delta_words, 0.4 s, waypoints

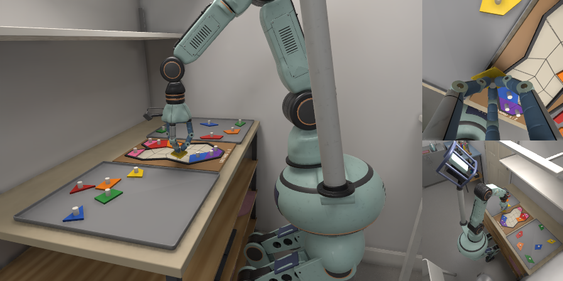R -118 323 882, -1 100 -1, 24 1 97, 8, tips 0 -12 146, 11 6 145, -10 6 146. Base. Camera 404, -1 33 95, 100 4 0

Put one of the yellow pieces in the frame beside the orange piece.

R right 1 down 3 away 87 cw 32 close 8t500514493i482490489m518489488 B500500500
